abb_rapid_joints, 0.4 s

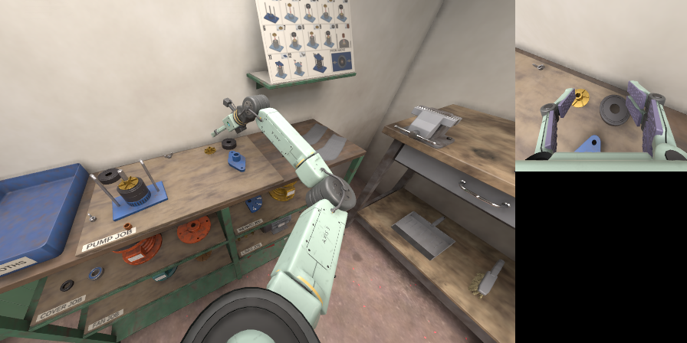R joints 43 82 -65 84 -93 62 -10, 933 86 113, 54 57 -62, 72 -69 0, 84. Torso joints 570. Base. Camera 239 -7 486, 74 -7 -67, -9 -100 0
MoveAbsJ [43.2,81.6,-65.3,83.6,-93.1,62.1,-10.3], vmax, fine, tool0;
g_MoveTo 83.8;
Set_torso [570.3];
Set_base [0.0,0.0,0.0];

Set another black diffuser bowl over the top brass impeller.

MoveAbsJ [45.5,74.1,-66.4,83.3,-96.2,53.3,-14.8], vmax, fine, tool0;
